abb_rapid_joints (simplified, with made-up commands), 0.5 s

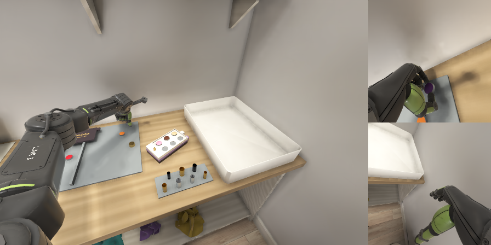R joints 90 82 -61 134 -99 87 -130, 379 -303 242, 0 0 -100, 100 0 0, 96, tips 15 -12 123, 21 106 124, 4 106 125, -13 107 122, -28 104 102. L joints 81 54 -96 51 59 -57 67, 595 580 23, 0 1 -100, -57 -82 -1, 12, tips 17 -27 106, 17 -66 107, 6 -43 71, -10 -40 63, -21 -39 56. Torso joints 343. Base. Camera 102 34 545, 73 31 -61, 39 -92 0
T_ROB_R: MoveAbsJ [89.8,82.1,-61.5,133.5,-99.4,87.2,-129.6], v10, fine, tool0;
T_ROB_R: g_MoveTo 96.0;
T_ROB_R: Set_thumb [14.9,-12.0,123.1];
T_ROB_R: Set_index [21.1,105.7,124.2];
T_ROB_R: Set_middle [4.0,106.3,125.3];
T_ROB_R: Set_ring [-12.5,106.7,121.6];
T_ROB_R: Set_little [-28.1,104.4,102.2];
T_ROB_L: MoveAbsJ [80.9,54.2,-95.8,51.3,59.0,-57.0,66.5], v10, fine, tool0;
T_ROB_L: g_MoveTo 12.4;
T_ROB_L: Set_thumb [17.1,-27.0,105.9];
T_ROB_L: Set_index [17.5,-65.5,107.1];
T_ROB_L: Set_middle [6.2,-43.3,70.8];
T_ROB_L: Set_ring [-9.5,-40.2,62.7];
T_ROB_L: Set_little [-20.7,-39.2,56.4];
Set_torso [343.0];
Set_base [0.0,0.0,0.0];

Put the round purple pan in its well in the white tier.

T_ROB_R: MoveAbsJ [89.9,82.0,-61.4,133.4,-99.3,87.3,-129.6], v10, fine, tool0;
T_ROB_L: MoveAbsJ [87.2,60.5,-98.2,83.9,52.1,-74.8,86.6], v300, fine, tool0;
T_ROB_L: g_MoveTo 0.0;
T_ROB_L: Set_thumb [17.1,-30.0,104.7];
T_ROB_L: Set_index [17.7,-60.9,105.9];
T_ROB_L: Set_middle [6.2,-43.3,65.3];
T_ROB_L: Set_ring [-9.5,-40.7,57.5];
T_ROB_L: Set_little [-20.5,-40.4,52.6];
Set_torso [342.2];
Set_base [-0.1,0.1,0.0];
